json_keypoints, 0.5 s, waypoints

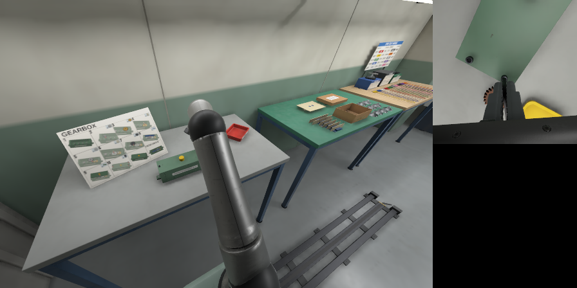R 653 -109 108, 0 0 -100, 81 58 0, 4. Base. Camera 9 111 651, 70 -35 -62, -45 -90 0
{"arm": {"points": [653.1, -108.7, 227.6, 642.7, -115.8, 107.7, 662.5, -101.6, 107.6]}, "base": [0.0, 0.0, 0.000]}

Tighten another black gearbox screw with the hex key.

{"arm": {"points": [648.9, -109.1, 226.6, 639.2, -108.4, 106.6, 659.2, -108.9, 106.7]}}
